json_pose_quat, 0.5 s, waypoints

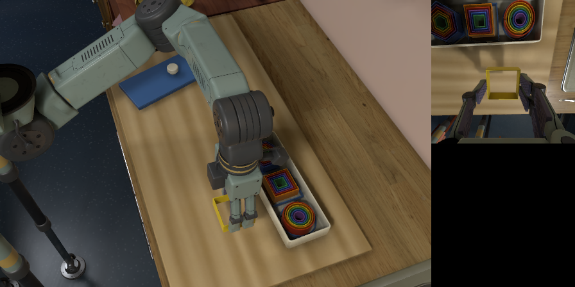R 573 -305 1003, -1 0 -100, -2 -100 0, 61. Base. Camera 402 -672 1727, 21 56 -80, 94 -34 1
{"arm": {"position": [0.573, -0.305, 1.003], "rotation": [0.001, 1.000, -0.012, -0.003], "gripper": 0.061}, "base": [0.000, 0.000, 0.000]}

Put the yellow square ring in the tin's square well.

{"arm": {"position": [0.678, -0.267, 0.999], "rotation": [-0.003, 1.000, 0.008, -0.001], "gripper": 0.058}}
